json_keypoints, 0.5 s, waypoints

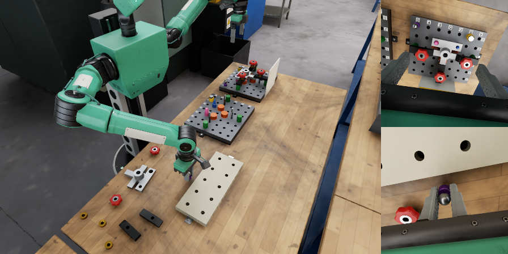R 660 -270 31, 0 0 -100, 12 -99 0, 19. L 387 453 286, 0 -1 -100, -18 98 0, 110. Base. Camera 1070 -683 824, -50 54 -67, 75 66 -4
{"right": {"points": [659.4, -270.5, 151.0, 657.5, -251.1, 31.0, 662.2, -289.5, 31.0]}, "left": {"points": [386.9, 453.5, 405.7, 374.9, 516.8, 285.4, 398.2, 388.9, 286.0]}, "base": [0.0, 0.0, 0.000]}

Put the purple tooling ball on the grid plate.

{"right": {"points": [636.1, -242.2, 198.1, 635.5, -232.0, 78.1, 637.9, -251.9, 78.0]}, "left": {"points": [386.7, 453.3, 405.8, 374.8, 516.6, 285.5, 398.1, 388.7, 286.2]}, "base": [0.1, -0.2, 0.000]}
